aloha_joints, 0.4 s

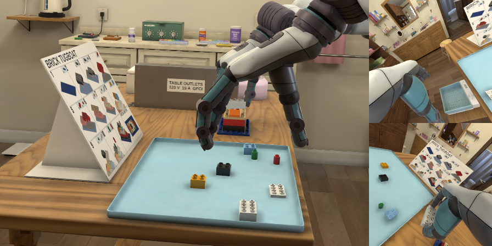R joints 136 61 -96 114 79 -56 28, 746 -199 125, 2 2 -100, 86 51 3, 36, tips 22 20 153, 21 98 154, 9 55 79. L joints 104 98 -50 123 76 -78 46, 582 541 215, 0 0 -100, -94 -33 0, 119, tips 22 14 152, 30 -130 154, 6 -130 154. Torso joints 282. Base. Camera 458 1436 438, 24 -94 -23, -97 -26 4
[1.815, 1.713, -0.870, 2.143, 1.334, -1.354, 0.808, 1.00, 0.022, 0.014, 0.152, 0.030, -0.130, 0.154, 0.006, -0.130, 0.154, 2.378, 1.063, -1.668, 1.995, 1.382, -0.971, 0.488, 0.30, 0.022, 0.020, 0.153, 0.021, 0.098, 0.154, 0.009, 0.055, 0.079, 0.282, 0.000, 0.000, 0.000]

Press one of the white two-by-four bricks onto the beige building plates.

[1.817, 1.711, -0.866, 2.143, 1.335, -1.360, 0.807, 1.00, 0.022, 0.014, 0.152, 0.030, -0.130, 0.154, 0.006, -0.130, 0.154, 2.396, 1.181, -1.689, 1.955, 1.337, -1.004, 0.545, 0.17, 0.024, 0.052, 0.146, 0.026, 0.066, 0.148, 0.009, 0.055, 0.079, 0.280, 0.000, 0.000, 0.000]
